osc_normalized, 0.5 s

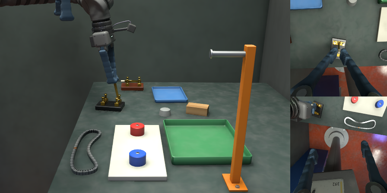R 327 -94 332, 0 0 -100, 3 -100 0, 124. L 484 25 106, 15 -8 -98, -46 -89 0, 7. Camera 247 -1039 419, 30 90 -33, 95 -31 1

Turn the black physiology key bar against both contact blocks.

[0.000, 0.000, 0.000, 0.000, 0.000, 0.000, -1.00, -0.227, 0.118, -0.254, 0.000, 0.000, 0.000, 0.89]
